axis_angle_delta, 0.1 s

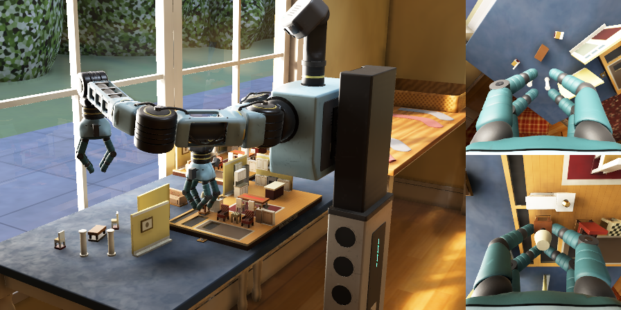R 348 113 42, 0 0 -100, -100 0 0, 21, tips 19 -19 131, 19 18 131, -19 7 128, -19 -9 128. L 500 381 200, 0 0 -100, -64 -77 0, 16, tips 19 16 131, 19 -16 131, -19 -16 131, -19 16 131. Base. Camera -652 1514 671, 52 -81 -27, -84 -54 1

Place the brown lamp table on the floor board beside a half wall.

right position: 0.0 0.1 -0.2; gripper: 0.6; thumb: 0.0 0.8 -0.2; index: 0.0 -1.2 -0.4; middle: 0.0 0.0 0.0; ring: 0.0 0.0 0.0
left position: 0.0 0.0 0.0; gripper: 1.6; thumb: 0.0 0.0 0.0; index: 0.0 0.0 0.0; middle: 0.0 0.0 0.0; ring: 0.0 0.0 0.0
base: 0.0 0.0 0.0
